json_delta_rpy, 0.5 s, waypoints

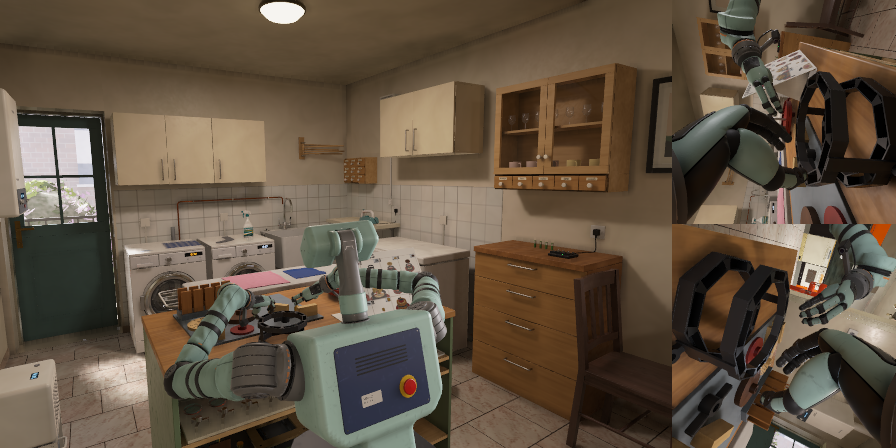R 659 -126 999, 83 8 -56, -9 100 0, 34, tips 13 16 104, 18 62 105, 4 63 106. L 632 33 989, 60 -24 -76, -1 95 -31, 35, tips 12 -16 104, 18 -63 105, 3 -63 105. Base. Camera -681 493 1474, 86 -50 -12, -50 -87 -1

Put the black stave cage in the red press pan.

{"right": {"position": {"x": 6.4, "y": -1.3, "z": -16.4}, "rotation": {"roll": -0.1, "pitch": -0.2, "yaw": 6.7}, "grip": 0.43, "thumb": {"thumb_x": 0.0, "thumb_y": -0.5, "thumb_z": 0.0}, "index": {"index_x": 0.0, "index_y": -0.1, "index_z": 0.0}, "middle": {"middle_x": 0.5, "middle_y": 0.5, "middle_z": -0.1}}, "left": {"position": {"x": -0.3, "y": -1.0, "z": -8.5}, "rotation": {"roll": -0.7, "pitch": 0.6, "yaw": -1.0}, "thumb": {"thumb_x": 0.0, "thumb_y": 0.3, "thumb_z": 0.0}, "index": {"index_x": -0.2, "index_y": -0.2, "index_z": -0.2}, "middle": {"middle_x": 0.0, "middle_y": -0.6, "middle_z": -0.7}}, "base": {"forward": 0.2, "left": 0.1, "turn_left": 0.0}}
